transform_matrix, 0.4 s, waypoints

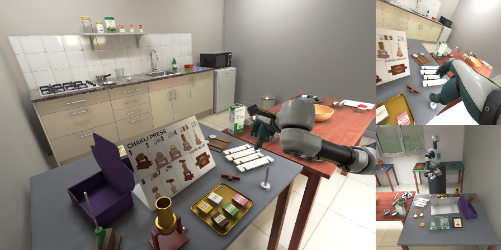R 335 -438 258, 22 -27 -94, -15 -96 24, 53, tips 15 13 124, 24 81 126, 6 81 125, -10 40 66, -22 39 59. Base. Camera 542 157 594, 6 -91 -41, -100 -4 -5
matrix: 0.964 -0.154 0.217 0.335 -0.093 -0.959 -0.269 -0.438 0.250 0.239 -0.938 0.258; gripper: 0.053; thumb: 0.015 0.013 0.124; index: 0.024 0.081 0.126; middle: 0.006 0.081 0.125; ring: -0.010 0.040 0.066; little: -0.022 0.039 0.059
base: 0.000 0.000 0.000

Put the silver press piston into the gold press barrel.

matrix: 0.967 -0.158 0.198 0.329 -0.108 -0.964 -0.244 -0.441 0.230 0.215 -0.949 0.249; gripper: 0.048; thumb: 0.015 0.018 0.124; index: 0.024 0.076 0.126; middle: 0.006 0.076 0.125; ring: -0.010 0.041 0.065; little: -0.021 0.039 0.059
